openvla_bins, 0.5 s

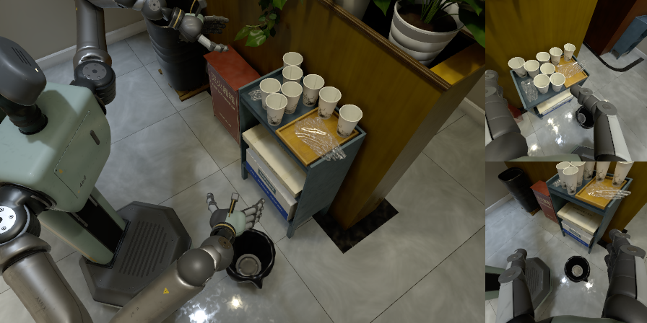R -21 120 941, 16 -36 92, 97 22 -8, 126, tips 0 -75 145, 23 74 147, 0 74 147, -23 74 147. L -61 -376 1057, 85 33 41, -3 80 -60, 97, tips 0 15 146, 23 -100 131, 0 -100 131, -23 -100 131. Camera 1859, -1 -53 -85

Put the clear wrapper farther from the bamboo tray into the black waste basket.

128 128 128 128 128 128 255 128 128 128 128 128 128 128 128 128 128 128 128 142 119 174 85 95 86 191 128 127 127 128 128 128 128 128 128 128 128 128
